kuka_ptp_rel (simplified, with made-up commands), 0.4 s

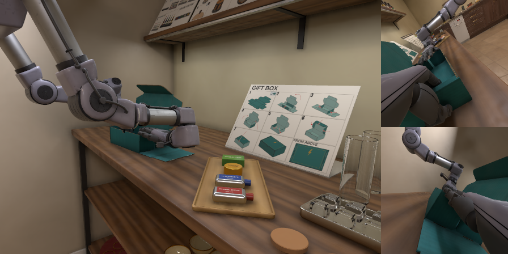R joints 15 7 68 81 -86 -89, 457 -96 2, -2 61 -79, 18 78 60, 29, tips 55 104 74, 30 143 97, 5 153 102, -20 145 97, -44 123 85. L joints 19 0 80 45 -101 -79, 470 137 29, -10 -12 -99, -1 99 -12, 6, tips 15 -35 122, 21 -54 124, 5 -57 123, -12 -63 121, -30 -57 110. Torso joints 658. Base. Camera -101 -837 266, 72 67 -18, 69 -73 1

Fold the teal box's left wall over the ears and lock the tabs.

R: PTP_REL {A1 0.02, A2 -0.05, A3 -0.05, A4 -0.02, A5 0.02, A6 -0.03}
R: GRIP(30.6)
R: SET_thumb({thumb_x 1.5, thumb_y -0.6, thumb_z 0.4})
R: SET_little({little_x 0.3, little_y -2.4, little_z 1.2})
L: PTP_REL {A1 0.02, A2 4.07, A3 -2.23, A4 11.13, A5 2.14, A6 -0.63}
L: GRIP(0.3)
L: SET_thumb({thumb_x 0.4, thumb_y -5.1, thumb_z -1.9})
L: SET_index({index_x 0.0, index_y 5.5, index_z -2.6})
L: SET_middle({middle_x 0.0, middle_y 3.0, middle_z 0.1})
L: SET_ring({ring_x 0.1, ring_y 2.5, ring_z 0.0})
L: SET_little({little_x -0.8, little_y 3.1, little_z -0.6})
